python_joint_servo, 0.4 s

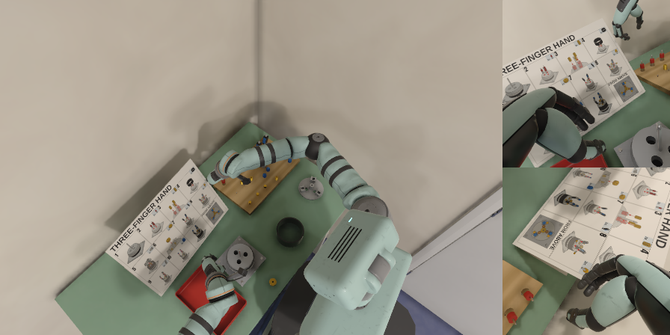R joints 72 53 -60 93 81 -86 8, 593 -211 1005, 30 -56 -78, 51 78 -36, 27, tips 12 20 104, 20 59 105, 6 59 105. L joints 74 61 -81 135 48 -70 128, 408 57 980, 2 -41 -91, -99 12 -8, 24, tips 13 -21 104, 18 -58 105, 4 -58 105. Torso joints 283. Base. Camera 131 259 2086, 30 -44 -85, -84 -54 -1
right.servo_j([1.259, 0.923, -1.042, 1.627, 1.417, -1.505, 0.145])
right.gripper.move(0.027)
right.move_thumb(0.012, 0.020, 0.104)
right.move_index(0.020, 0.059, 0.105)
right.move_middle(0.006, 0.059, 0.105)
left.servo_j([1.293, 1.060, -1.415, 2.362, 0.846, -1.225, 2.230])
left.gripper.move(0.024)
left.move_thumb(0.013, -0.021, 0.104)
left.move_index(0.018, -0.058, 0.105)
left.move_middle(0.004, -0.058, 0.105)
torso.move(0.283)
base.move(0.000, 0.000, 0.000)

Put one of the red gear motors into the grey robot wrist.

right.servo_j([1.192, 0.950, -0.996, 1.553, 1.481, -1.426, 0.257])
right.move_index(0.020, 0.059, 0.106)
right.move_middle(0.006, 0.059, 0.106)
left.servo_j([1.294, 1.060, -1.415, 2.362, 0.847, -1.225, 2.230])
left.move_index(0.018, -0.058, 0.106)
